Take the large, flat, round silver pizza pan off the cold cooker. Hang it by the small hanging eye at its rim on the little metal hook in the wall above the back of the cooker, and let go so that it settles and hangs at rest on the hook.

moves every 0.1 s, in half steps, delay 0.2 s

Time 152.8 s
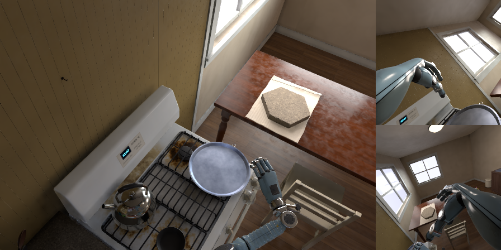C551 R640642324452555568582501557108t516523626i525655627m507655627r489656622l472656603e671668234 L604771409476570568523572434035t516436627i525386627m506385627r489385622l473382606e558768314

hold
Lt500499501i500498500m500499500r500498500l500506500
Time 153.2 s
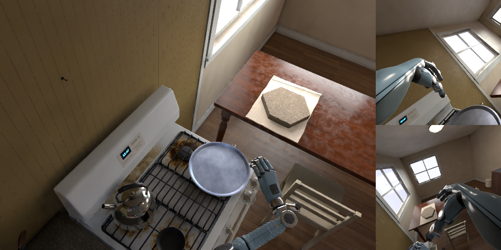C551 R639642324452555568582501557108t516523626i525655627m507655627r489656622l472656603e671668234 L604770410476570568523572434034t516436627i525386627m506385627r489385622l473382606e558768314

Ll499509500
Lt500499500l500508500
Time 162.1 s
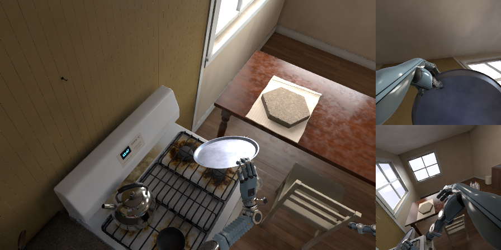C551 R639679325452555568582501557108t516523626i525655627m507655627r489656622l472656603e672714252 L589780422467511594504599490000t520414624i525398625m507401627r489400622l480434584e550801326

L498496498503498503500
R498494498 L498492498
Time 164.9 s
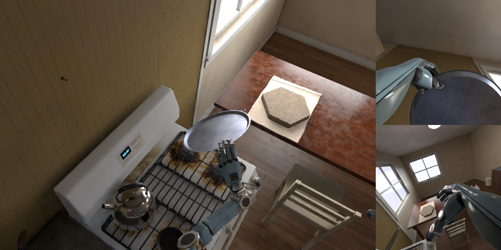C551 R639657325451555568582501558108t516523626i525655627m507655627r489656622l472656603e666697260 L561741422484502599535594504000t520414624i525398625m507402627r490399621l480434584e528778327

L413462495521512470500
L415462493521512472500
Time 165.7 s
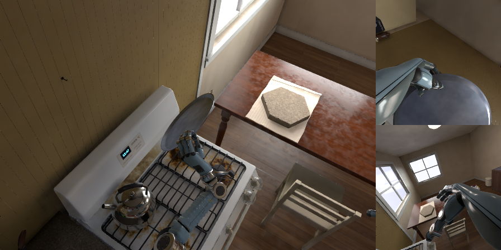C551 R639657325451555568582501557108t516523626i525655627m507655627r489656622l472656603e666697260 L524725420500480598575565513000t519414624i525398625m507402627r489400622l480434584e508775325

L419480496519512471500r500501500
L421482496519512469500
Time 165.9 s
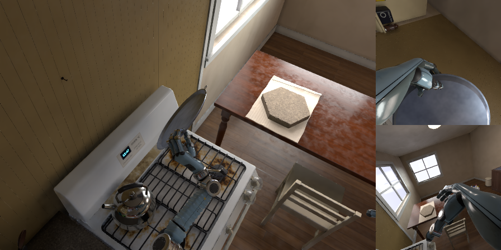C551 R639657325451555568582501557108t516523626i525655627m507655627r489656622l472656603e666697260 L515723420503473596582555513000t519414624i525398625m507402627r489399622l479435583e504775324

L423486495519512469500
L425488495519514469500e490508488
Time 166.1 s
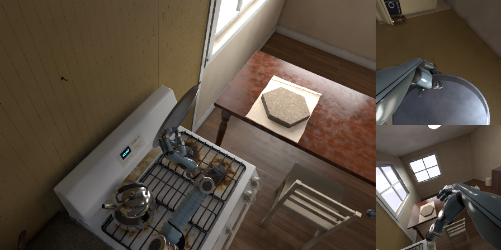C551 R639657325451555568582501557108t516523626i525655627m507655627r489656622l472656603e666697260 L506721420504467594589545511000t519414624i525398625m507401627r489400622l480435583e501774323

L425486497521514470500e543542483
L425488495521512470500r500502500l500499501e607568487
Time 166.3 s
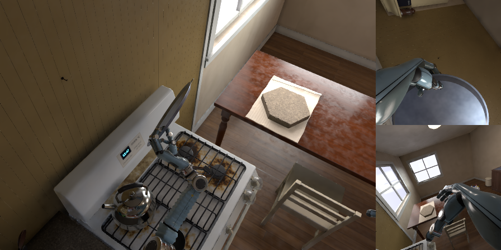C551 R639657325451555568582501557108t516523626i525655627m507655627r489656622l472656603e666697260 L497719419505461592594533509000t519414624i525398625m508401627r489400622l480435583e498774322

L428496494519510471500r500503500l500499502e654554498
L431502495516510473500r500504499l500498503e665516513
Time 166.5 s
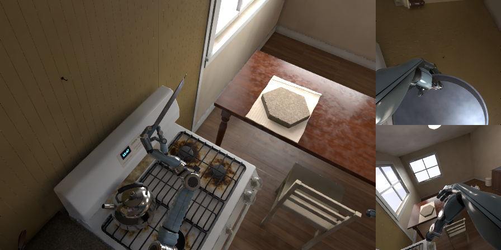C551 R639657324452555568582501557108t516523626i525655627m507655627r489656622l472656603e666697260 L488717419506454589598522505000t519414624i525398625m508401627r489399623l480434583e501778320

L433508497517510471500r500505499e632480522
L433508499518512467500r500506498e570468524
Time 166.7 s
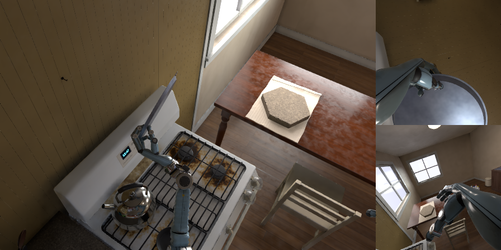C551 R639657325452555568582501557108t516523626i525655627m507655627r489656622l472656603e666697260 L480716419505449586599511501000t518414624i525398625m508401627r489399623l480434584e517785320

L431506499520512468500r500507498l500500499e528466523
L429504496520512468500e505470522
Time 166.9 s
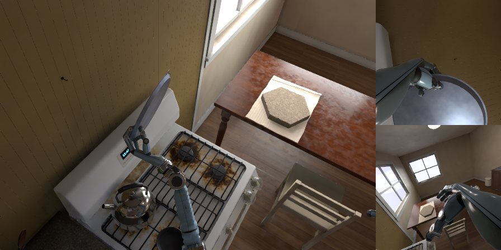C551 R640657325452555568582501557108t516523626i525655627m507655627r489656622l472656603e666697260 L472717419503444583600501497000t518414624i525398625m508401627r489399623l481433585e532784322

L433504497519512469500e501470523
L439502498517512471500e499470522
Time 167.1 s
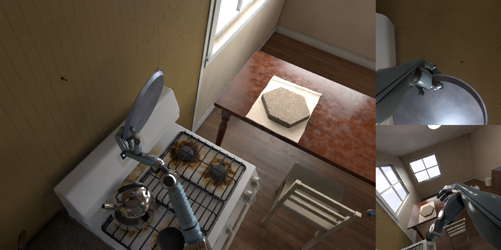C551 R639657325452555568582501557108t516523626i525655627m507655627r489656622l472656603e666697260 L463718418500438579599489491000t518414624i525399625m508401627r488400623l481433585e534780325

L449502499514510474500e494476517
L460500497513508480500e489482512
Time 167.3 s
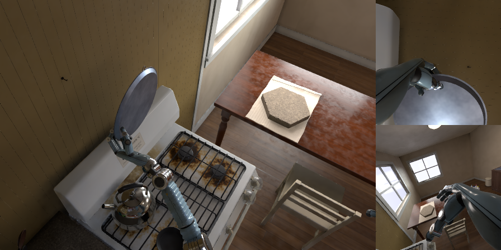C551 R639657325452555568582501557108t516523626i525655627m507655627r489656622l472656603e666697260 L455719418497434575597479486000t518414624i525399625m508401627r488400623l481433584e534778327

L468500497512508484500e490486510
L474500498509506486500e490488508
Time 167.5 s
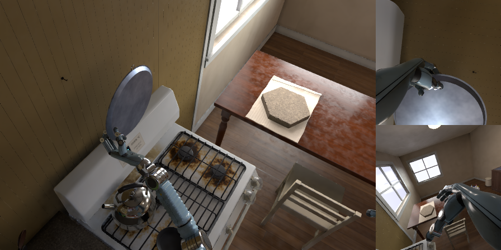C551 R639657325452555568582501557108t516523626i525655627m507655627r489656622l472656603e666697260 L449720418494431572594472481000t518414624i525399625m508401627r488399623l481433584e532776329

L486498499e495490505
L497494497e502494502
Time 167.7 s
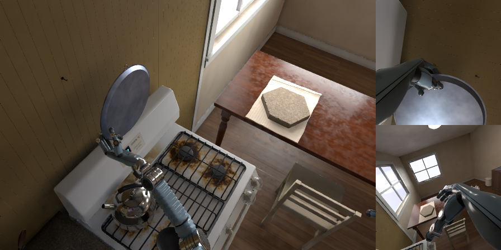C551 R639657325452555568582501557108t516523626i525655627m507655627r489656622l472656603e666697260 L446721418492429570592467477000t518414624i525399625m508401627r488399623l481433584e530775329

L500496498503500497500r500501499l499501500e505496503
Lr500502499l499501499e507496504
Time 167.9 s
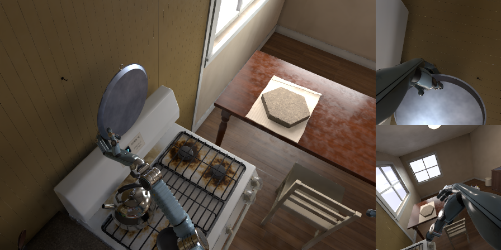C551 R639657325452555568582501557108t516523626i525655627m507655627r489656622l472656603e666697260 L444721418491429570591466477000t518414624i525399625m508401627r488399623l481433584e529774329

L502494498505500497500r501504498
Lr501507497l499501499
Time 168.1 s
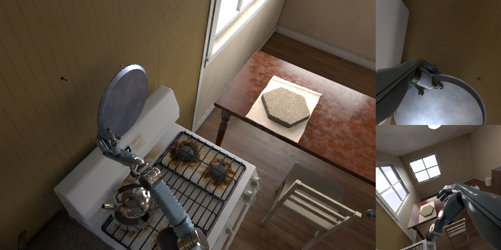C551 R639657325452555568582501557108t516523626i525655627m507655627r489656622l472656603e666697260 L444721418490429570591465477000t518414624i525399625m508400627r488398623l481434584e529774330

Lr500509497
L501496496l499499501
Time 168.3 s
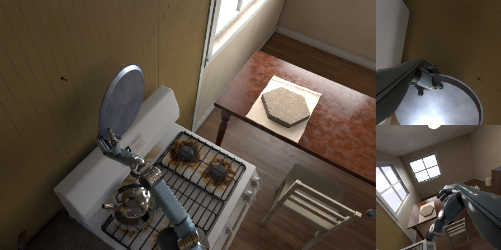C551 R639657325452555568582501557108t516523626i525655627m507655627r489656622l472656603e666697260 L444721418490429569591465477000t518414624i525400625m508400627r489397623l480434583e529774330

hold
L491496486505500497500e498502498
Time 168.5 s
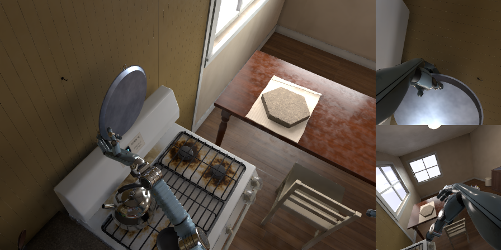C551 R639657325452555568582501557108t516523626i525655627m507655627r489656622l472656603e666697260 L445721418490429569591465477000t518414624i525400625m508400627r489397622l480435583e530773330

L477496474506500493500e493506494
L467496464508500492500e481512492
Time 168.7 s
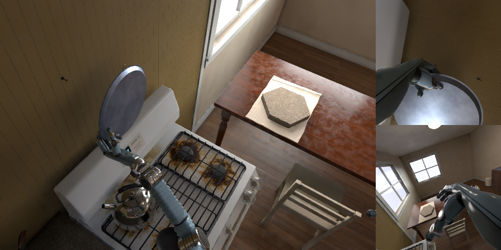C551 R639657325452555568582501557108t516523626i525655627m507655627r489656622l472656603e666697260 L444721418490429569590464477000t518414624i525400625m508400627r489397622l479435583e530774330

L461496456510500492500e473518486
L453496453510500492500e465520482
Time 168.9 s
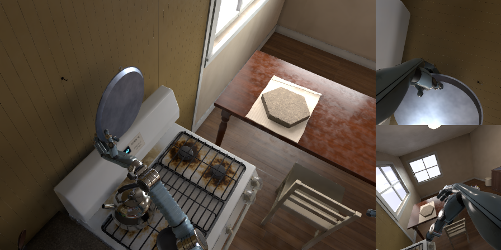C551 R639657325452555568582501557108t516523626i525655627m507655627r489656622l472656603e666697260 L441721414488428569590462476000t518414624i525400625m508400627r489397622l479435583e528775329

L448496449508500490500e459518481
L446498449508500490500e459516481
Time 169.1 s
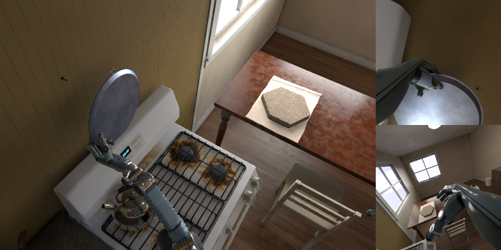C551 R639657325452555568582501557108t516523626i525655627m507655627r489656622l472656603e666697260 L436721409486427567589461475000t518414624i525400625m508400627r489397622l479435583e525777327

L445498453510500492500e459512482
L450500460510500492500e462506485
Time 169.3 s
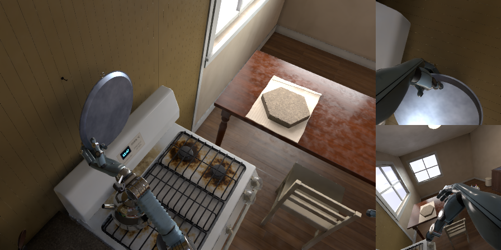C551 R639657325451555568582501558108t516523626i525655627m507655627r489656622l472656603e666697260 L430721404484426565587458474000t518414624i525400625m508400627r489397622l479435583e519780325

L454500469508500494500e468502489
L460502477506500493500e473498492
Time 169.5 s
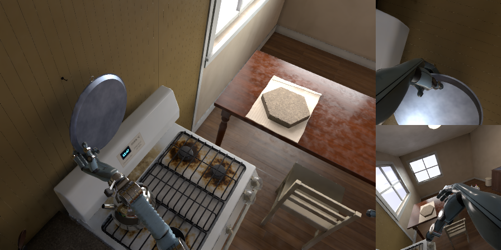C551 R639657325451555568582501557108t516523626i525655627m507655627r489656622l472656603e666697260 L424721399482425564586456473000t518414624i525400625m508400627r489397622l479435583e514781322

L467502484e479498495
L476500490505498497500e484496498
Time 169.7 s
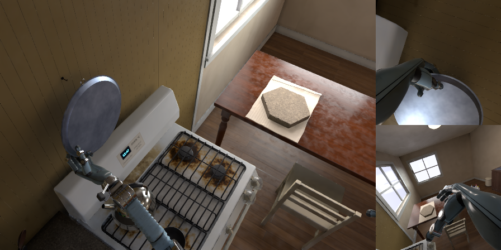C551 R639657325452555568582501557108t516523626i525655627m507655627r489656622l472656603e666697260 L420721397481424563585455472000t518414624i525400625m508400627r489397622l479435583e510782321

L482500496e492494500
L490496498e498494502
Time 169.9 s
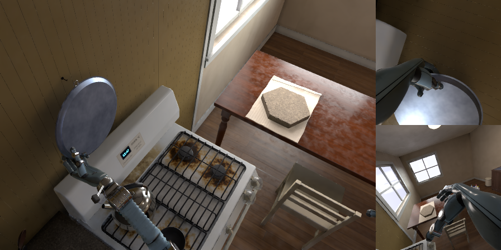C551 R639657325452555568582501557108t516523626i525655627m507655627r489656622l472656603e666697260 L415722395479424562584454472000t518414624i525400625m508400627r489397622l479435583e507782320

Le502498502
Le505500503
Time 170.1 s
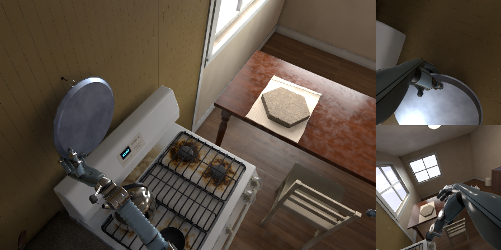C551 R639657325452555568582501557108t516523626i525655627m507655627r489656622l472656603e666697260 L413722395479424562584454472000t518414624i525400625m508400627r489397622l479435583e505781319

L502496498
hold
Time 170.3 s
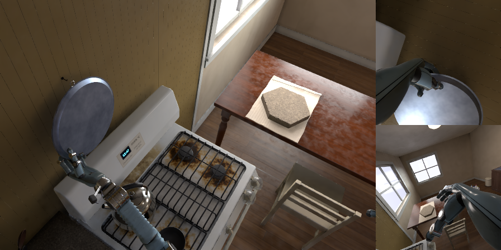C551 R639657325452555568582501557108t516523626i525655627m507655627r489656622l472656603e666697260 L413723394479424562584454472000t518414624i525400625m508400627r489397622l479435583e505781319

hold
hold
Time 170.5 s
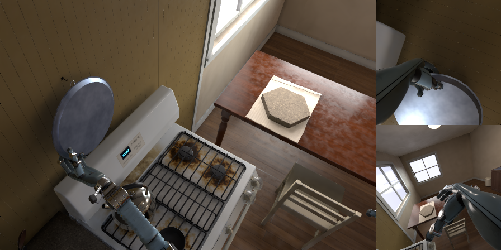C551 R639657325452555568582501557108t516523626i525655627m507655627r489656622l472656603e666697260 L413723395479424562584454473000t518414624i525400625m508400627r489397622l479435583e505781319

hold
L501494496
L499492496
L499494496
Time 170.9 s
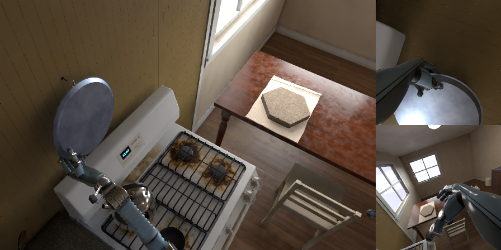C551 R639657325452555568582501557108t516523626i525655627m507655627r489656622l472656603e666697260 L414723395479424562584454473000t518414624i525400625m508400627r489397622l479435583e505781319

hold
hold
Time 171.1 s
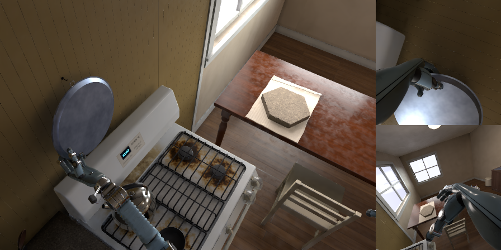C551 R639657325452555568582501557108t516523626i525655627m507655627r489656622l472656603e666697260 L413722394479424562584454473000t518414624i525400625m508400627r489397622l479435583e505781319

hold
L494496507
L486496515
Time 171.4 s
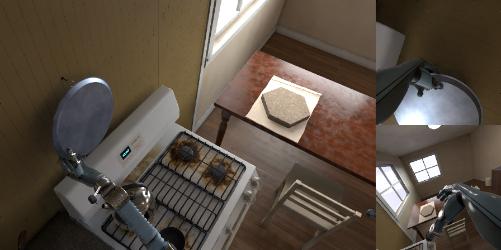C551 R639657325452555568582501557108t516523626i525655627m507655627r489656622l472656603e666697260 L413722394479424562584454473000t518414624i525400625m508400627r489397622l479435583e505781319

L482496514e495480513
L483496513e497480514
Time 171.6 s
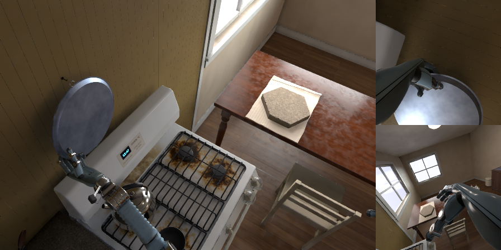C551 R639657324452555568582501557108t516523626i525655627m507655627r489656622l472656603e666697260 L413722395479424562584454473000t518414624i525400625m508400627r489397622l479435583e504781320

L483496511e499480514
L484496509e497480514
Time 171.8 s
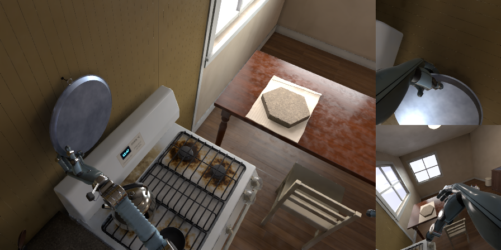C551 R639657325452555568582501557108t516523626i525655627m507655627r489656622l472656603e666697260 L410722397479424562585454473000t518414624i525400625m508400627r489397622l479435583e503779321

L484498509e496482509
L484498509e492484508
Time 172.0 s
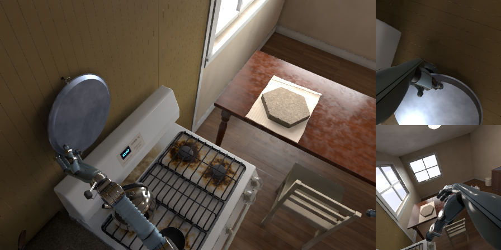C551 R639657325452555568582501557108t516523626i525655627m507655627r489656622l472656603e666697260 L408722398479424562585454472000t518414624i525400625m508400627r489397622l479435583e503777322

L486498507e492486506
L490500506e495490505
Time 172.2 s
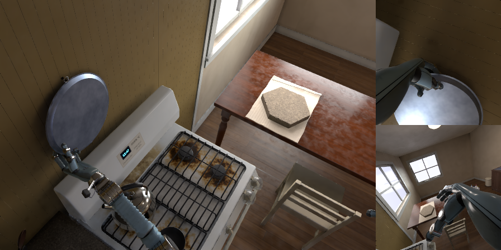C551 R639657325452555568582501557108t516523626i525655627m507655627r489656622l472656603e666697260 L406723400479424562585454473000t518414624i525400625m508400627r489397622l479435583e502775323

L493502503e500494502
L498508500e502498500
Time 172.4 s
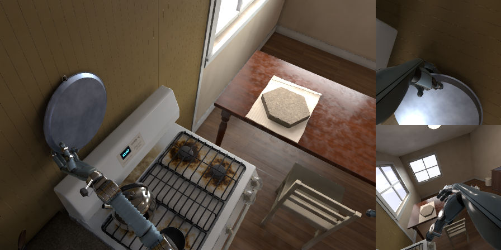C551 R639657325452555568582501557108t516523626i525655627m507655627r489656622l472656603e666697260 L405723401479424562585454473000t518414624i525400625m508400627r489397622l479435583e501774323

L500506498e504502501
L500506498e504502501
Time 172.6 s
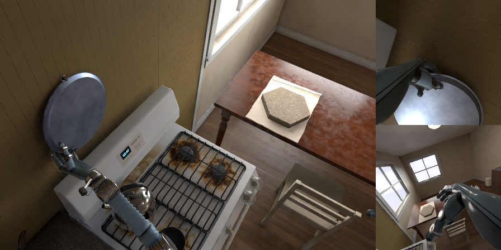C551 R639657325452555568582501557108t516523626i525655627m507655627r489656622l472656603e666697260 L404724401479424562584454472000t518414624i525400625m508400627r489397622l479435583e500773323

Le503498503
Le503496503
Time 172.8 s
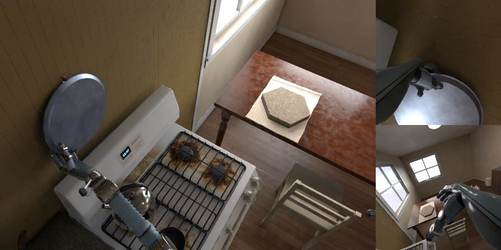C551 R639657325452555568582501557108t516523626i525655627m507655627r489656622l472656603e666697260 L404725401479424562584454472000t518414624i525400625m508400627r489397622l479435583e500773323

L500498498e503498503
Le503498503
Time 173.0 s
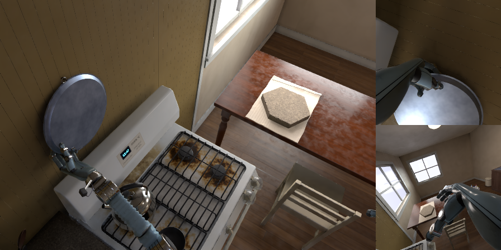C551 R639657325452555568582501557108t516523626i525655627m507655627r489656622l472656603e666697260 L404725401479424562584454472000t518414624i525400625m508400627r489397622l479435583e500774323

Le503498503
Le503498503
L500496498t499506501i500493500m500493500r500493500l501499501
Lt498512504i499490502m500492502r501491502l501498501
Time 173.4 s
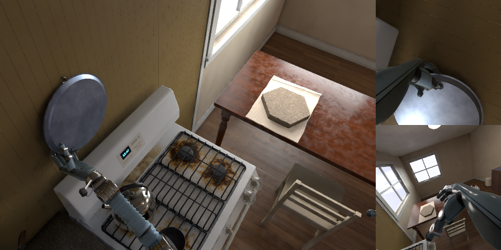C551 R639657325452555568582501557108t516523626i525655627m507655627r489656622l472656603e666697260 L404725402479424562584454472000t518414624i525400625m508400627r489397622l479435583e500773323

Lt497516505i499490502m499491503r501491502l501498502
L502502498500500500500i498490501m500491501r501490501l500499501
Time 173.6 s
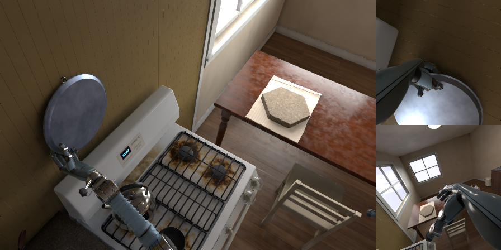C551 R639657325452555568582501557108t516523626i525655627m507655627r489656622l472656603e666697260 L404725401479424562584454472003t518416624i525397625m508397627r489394622l479434584e500773323

Lt498513503i500492500m501493500r501490501l500501500
L500502500t498513502i501493499m501494499r500492500l500501499
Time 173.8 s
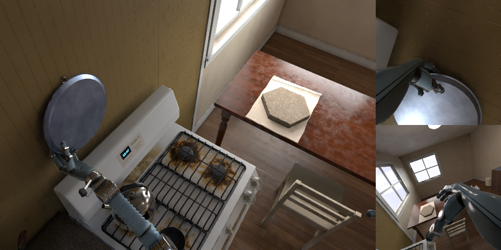C551 R639657324452555568582501557108t516523626i525655627m507655627r489656622l472656603e666697260 L403725401479424561584454472020t516427628i524390627m507391630r490388624l480433585e500773323

Lt498513502i501493499m501494499r499494498
Lt499511501i501494499m501494499
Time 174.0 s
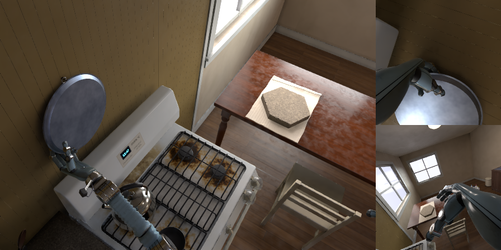C551 R639657324452555568582501557108t516523626i525655627m507655627r489656622l472656603e666697260 L404725401479424561584454472032t515434629i524384627m508386629r491381624l480434585e500774323

Lt499508500m501493499
Lt499507500
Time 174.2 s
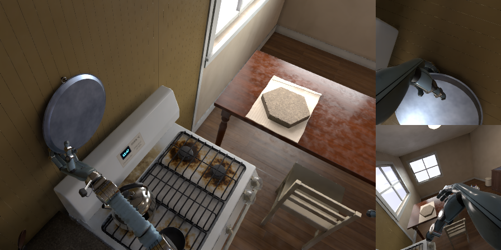C551 R639657324452555568582501557108t516523626i525655627m507655627r489656622l472656603e666697260 L403725401479424561584454472045t513442630i525380626m508383628r490378623l480434584e500773323

Lt499508500
Lt498510500
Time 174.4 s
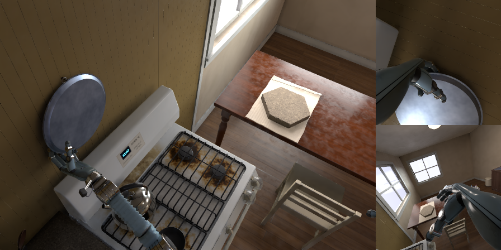C551 R639657324452555568582501557108t516523626i525655627m507655627r489656622l472656603e666697260 L404725401479424561584454472053t513447630i525378626m509379628r489377622l480434584e500773323

Lt499510500
Lt499508500
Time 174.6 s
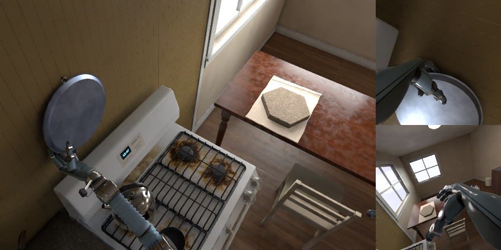C551 R639657324452555568582501557108t516523626i525655627m507655627r489656622l472656603e666697260 L404725401479424561584454472057t513450630i525377626m509377628r489377622l480434584e500773323

Lt499506500
hold
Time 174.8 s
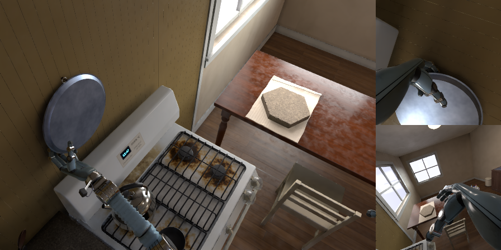C551 R639657324452555568582501557108t516523626i525655627m507655627r489656622l472656603e666697260 L404725401479424561584454472065t511459630i525377626m509377628r489377622l480434584e500773323

L500500500498500500500t499504500
Lt499507499
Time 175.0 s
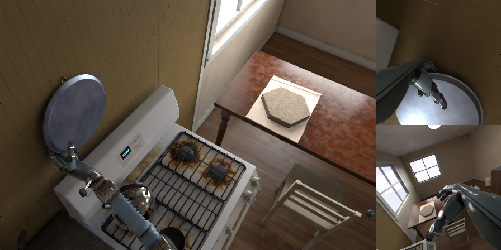C551 R639657324452555568582501557108t516523626i525655627m507655627r489656622l472656603e666697260 L404725401479424561584454472068t511462630i525377626m509377628r489377622l480434584e500773323

Lt499508499
Lt499505499
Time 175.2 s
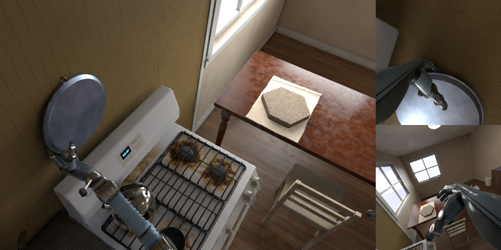C551 R639657324452555568582501557108t516523626i525655627m507655627r489656622l472656603e666697260 L404726402479424562584454473070t511464629i525377626m509377628r489377622l480434584e500773323

hold
L497500493t500501500
